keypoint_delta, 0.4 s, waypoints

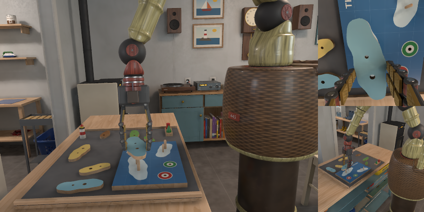R -78 258 659, 1 99 -13, 100 0 2, 60. Base. Camera 368, -1 21 98, 100 3 0

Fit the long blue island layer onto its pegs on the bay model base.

R502508499509500501487502502
